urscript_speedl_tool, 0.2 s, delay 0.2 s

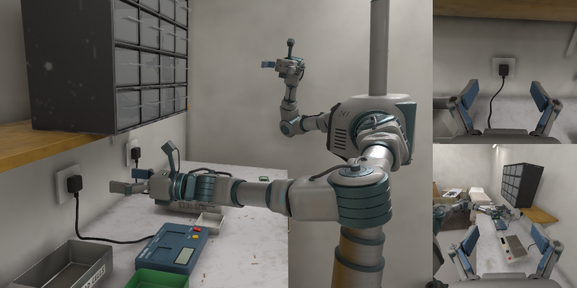R 220 -34 1223, -52 7 -85, -85 -17 50, 96. L -220 255 738, -98 -2 22, 22 0 98, 96. Camera 430, 1 21 98, 100 -3 0

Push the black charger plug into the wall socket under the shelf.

halt
